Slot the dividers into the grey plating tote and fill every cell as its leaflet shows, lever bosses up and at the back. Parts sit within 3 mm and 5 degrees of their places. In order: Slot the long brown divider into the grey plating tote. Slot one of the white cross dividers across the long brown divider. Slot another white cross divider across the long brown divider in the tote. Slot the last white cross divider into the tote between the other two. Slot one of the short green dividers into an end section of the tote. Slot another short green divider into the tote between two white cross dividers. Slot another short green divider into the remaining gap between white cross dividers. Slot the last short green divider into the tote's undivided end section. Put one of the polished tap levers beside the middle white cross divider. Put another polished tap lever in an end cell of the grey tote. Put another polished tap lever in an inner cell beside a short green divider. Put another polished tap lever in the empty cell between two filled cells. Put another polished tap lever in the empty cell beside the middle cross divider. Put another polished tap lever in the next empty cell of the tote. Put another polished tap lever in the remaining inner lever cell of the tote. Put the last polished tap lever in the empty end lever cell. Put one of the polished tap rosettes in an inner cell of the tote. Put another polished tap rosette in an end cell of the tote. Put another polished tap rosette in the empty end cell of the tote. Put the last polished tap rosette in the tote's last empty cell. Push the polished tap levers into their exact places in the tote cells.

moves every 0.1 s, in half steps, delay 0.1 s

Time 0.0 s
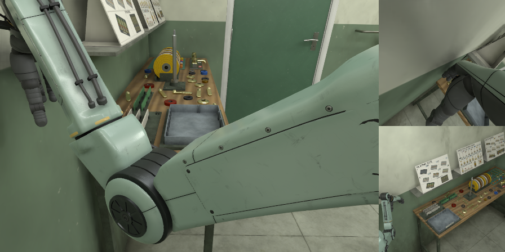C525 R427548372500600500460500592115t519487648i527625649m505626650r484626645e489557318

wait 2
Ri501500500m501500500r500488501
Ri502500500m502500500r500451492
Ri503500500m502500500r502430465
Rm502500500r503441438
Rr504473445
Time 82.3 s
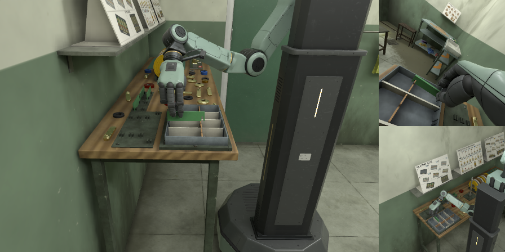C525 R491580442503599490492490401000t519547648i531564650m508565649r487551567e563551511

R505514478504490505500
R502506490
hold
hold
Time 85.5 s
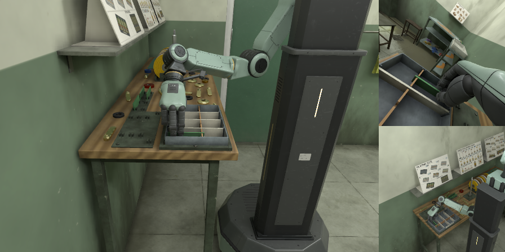C525 R491594437498600490497490400000t519547648i530564650m508565649r487551567e565552510

Rt501514495i499492497m500494497
R500502500t500505499i500497499m500498499
Rt500499500i500501500m500501500
R502504499
Rt500499500i499501500m500501500
Rm500502500
Rt500497500i500503500m500505500
Rt500494499i500507499m500509500r500499504
Rt500495500i500507500m500510501r500498506
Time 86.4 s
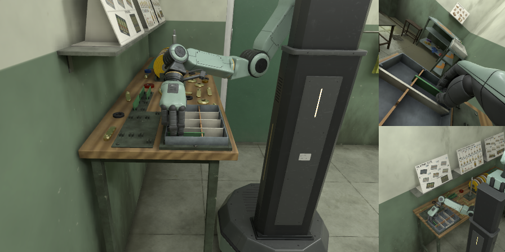C525 R491595437498599490497490401003t519544649i530567650m508566649r487551567e565552510

Rm500510501r500499506
Ri501501500m500510502r500499507
Rt501497501m500511503r500499506
R499500496m500511504r500499505
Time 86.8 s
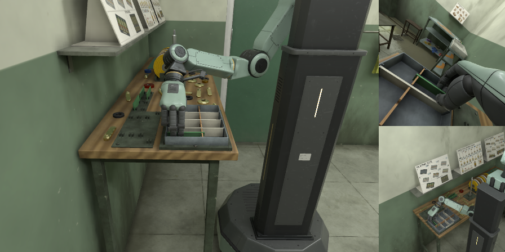C525 R492595438498599490497490401010t519542648i530573650m508569647r487550574e565552510

Rt501496501m500512504
R499498496m500513504
R499482498t500495501r500500501
R495464504500502500500m500513504
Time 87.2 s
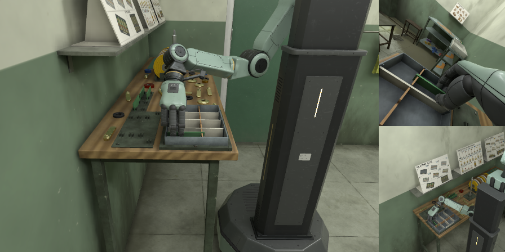C525 R492594438498600490497490401011t520541648i531573649m508570648r487549579e565552510

R483462530497510497500t500498500m500506502
R469466563495522494500t500501500m500494499
R455476593491532492500t500502500m500491498
R445486609488538489500
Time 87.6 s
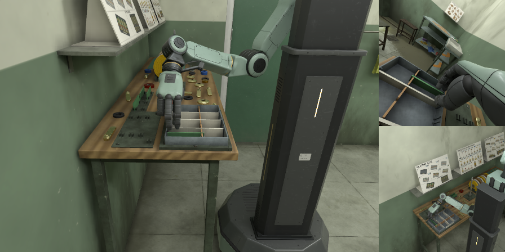C525 R489588442499599489491489401021t520537649i531573649m508582652r487549580e565552513

R442492617488540489500
R440492615489542491500
R442494614492546491500
R442498611496550493500
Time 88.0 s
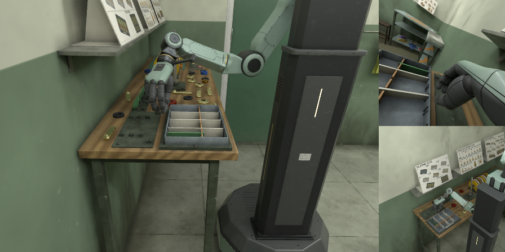C525 R475584469502598479458481411015t520539649i531573649m508574650r487549580e565555525

R438502612500556494500
R438504610506562495500
R435508607510568497500
R436512601516570497500
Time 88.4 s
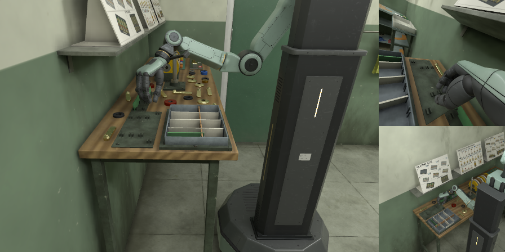C525 R462584494498597478425484436015t520539649i531573649m508573650r487549580e566556533

R441512589519566497500
R448512575520560499500
R458510559518550500500
R466508544514538501500
